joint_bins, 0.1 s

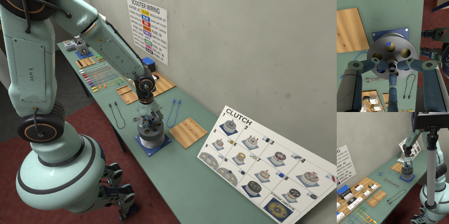R joints 16 11 131 4 31 -162, 324 -96 150, -1 0 -100, -80 61 1, 22, tips 0 -19 132, 16 9 133, -16 9 133. Torso joints 289. Base. Camera 109 -535 736, 41 55 -73, 79 -61 -2

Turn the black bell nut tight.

128 128 128 128 128 126 39 128 128 128 128 128 128 128 128 128 128 128 128 128
